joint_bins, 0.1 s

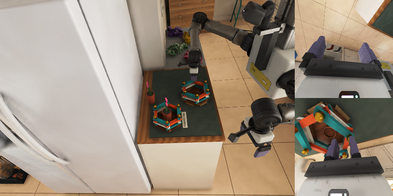R joints 112 45 -114 121 -80 75 -86, 436 -184 133, 0 0 -100, -37 -93 0, 30. L joints -12 122 23 96 122 -94 17, 429 475 347, 0 0 -100, 0 -100 0, 94. Torso joints 527. Base. Camera 778 807 1036, 1 -70 -71, -98 15 -15

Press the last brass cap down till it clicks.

126 127 127 128 125 126 129 82 128 128 128 128 128 128 128 255 128 128 128 128
